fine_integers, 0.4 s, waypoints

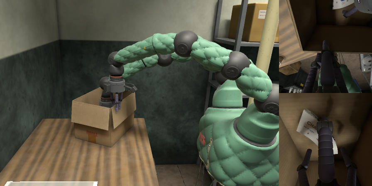R 669 -277 47, 0 0 -100, -100 -5 0, 94. L 608 -134 206, 0 0 -100, 6 -100 0, 17. Camera 581 887 633, -8 -94 -32, -100 7 3
66866,-27697,4748,-22761,21625,-43,9431,60766,-13442,20574,-31401,-883,52,1687

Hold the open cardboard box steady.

66828,-27653,15996,-22760,21639,-6,9430,60754,-13521,20544,-31443,-751,-19,5403
